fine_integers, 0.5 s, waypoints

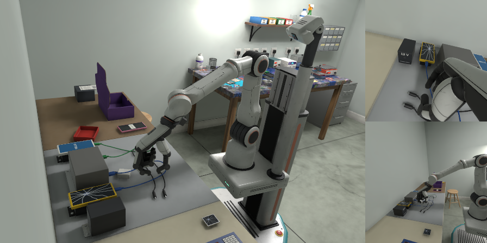R 590 182 75, -7 33 -94, 98 -16 -13, 7, tips 25 46 155, 25 88 157, 9 62 105, -14 57 93, -30 56 85. Base. Camera 868 1002 727, -38 -82 -44, -92 38 8
58999,18226,7486,-21755,-18002,-2286,705,2471,4645,15501,2523,8763,15677,912,6197,10512,-1368,5707,9350,-3040,5562,8460,0,0,0

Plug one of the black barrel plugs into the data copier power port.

58820,18516,4818,-21913,-18471,-1662,732,2464,4654,15499,2467,8778,15720,907,6206,10534,-1370,5717,9344,-3018,5510,8386,-23,10,0
